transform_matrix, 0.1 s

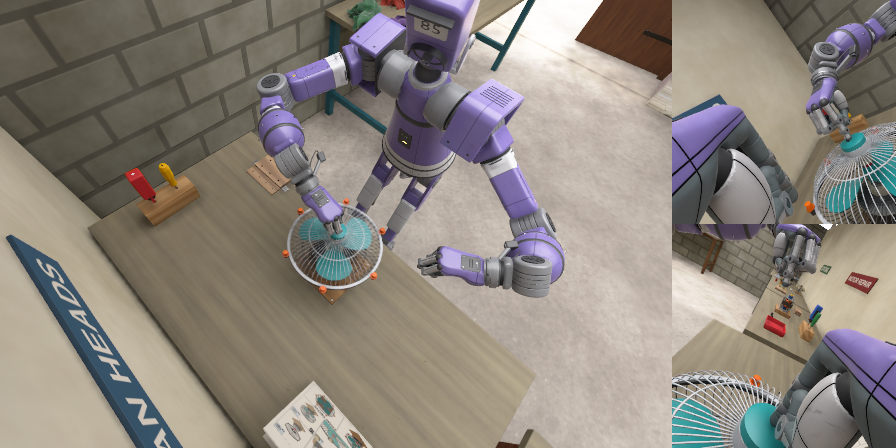R 451 80 270, -6 33 -94, 13 94 32, 0, tips 21 44 80, 17 47 124, 6 43 74, -10 40 67. L 412 321 349, 26 -45 -86, -43 74 -52, 0, tips 21 -44 81, 17 -48 124, 6 -44 75, -10 -40 66. Base. Camera 806 340 1040, -41 -30 -86, -70 71 8
right matrix: -0.989 0.134 -0.055 0.451 0.109 0.939 0.326 0.080 0.095 0.317 -0.944 0.270; gripper: 0.000; thumb: 0.021 0.044 0.080; index: 0.017 0.047 0.124; middle: 0.006 0.043 0.074; ring: -0.010 0.040 0.067
left matrix: -0.863 -0.434 0.259 0.412 -0.506 0.738 -0.447 0.321 0.002 -0.516 -0.856 0.349; gripper: 0.000; thumb: 0.021 -0.044 0.081; index: 0.017 -0.048 0.124; middle: 0.006 -0.044 0.075; ring: -0.010 -0.040 0.066
base: 0.000 0.000 0.000

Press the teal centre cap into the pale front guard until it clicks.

right matrix: -0.989 0.135 -0.063 0.451 0.110 0.947 0.302 0.079 0.101 0.292 -0.951 0.259; index: 0.016 0.048 0.124; middle: 0.006 0.043 0.075
left matrix: -0.863 -0.434 0.258 0.414 -0.505 0.738 -0.447 0.321 0.003 -0.516 -0.856 0.349; thumb: 0.021 -0.044 0.080; index: 0.017 -0.047 0.124; ring: -0.010 -0.040 0.067
